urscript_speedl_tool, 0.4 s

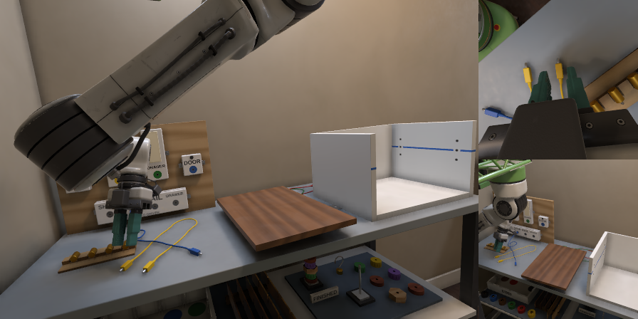R -297 241 515, -8 91 -42, -98 0 18, 26. Base. Camera 305, -1 14 99, 100 10 0

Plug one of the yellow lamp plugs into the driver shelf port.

speedl(in_tool([-0.032, -0.001, 0.076, -0.03, 0.00, 0.07]), a=5)
rq_move(185)
set_base([0.000, 0.000, 0.000])
